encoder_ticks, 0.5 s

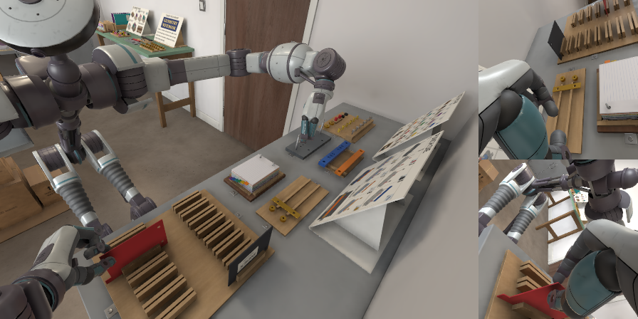R joints 100 54 -56 105 -42 97 68, 581 -164 102, -6 56 -83, -93 28 25, 2, tips 21 42 153, 24 74 155, 9 54 93. L joints 130 75 -81 87 120 -81 -54, 713 488 161, 0 0 -100, -38 93 0, 12, tips 24 -35 133, 26 -81 135, 8 -54 93. Torso joints 273. Base. Camera 948 -196 584, -47 63 -62, 77 64 6
3189,2661,1413,3246,1576,3157,2826,2,21,42,153,24,74,155,9,54,93,3526,2898,1129,3043,3416,1132,1430,12,24,-35,133,26,-81,135,8,-54,93,273,0,0,2048

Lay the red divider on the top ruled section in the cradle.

3180,2662,1410,3246,1567,3154,2817,0,21,48,153,25,66,155,9,54,93,3526,2898,1129,3043,3416,1132,1431,12,24,-35,133,26,-81,135,8,-55,92,273,0,0,2048
